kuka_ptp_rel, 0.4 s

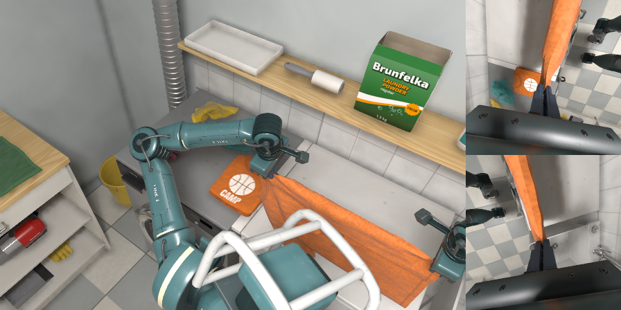R joints 126 54 -88 112 -70 104 -29, 394 -226 1233, 24 0 -97, 97 0 24, 3. L joints 129 53 -92 113 -69 101 -29, 393 216 1228, 24 0 -97, -97 1 -24, 4. Torso joints 428. Base. Camera -173 -65 1998, 54 39 -75, 60 -80 1

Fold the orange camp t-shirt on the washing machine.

R: PTP_REL {A1 1.56, A2 0.06, A3 1.36, A4 0.27, A5 1.77, A6 1.67, A7 0.91}
R: GRIP(3.9)
L: PTP_REL {A1 1.55, A2 0.12, A3 1.36, A4 0.33, A5 1.55, A6 1.68, A7 0.64}
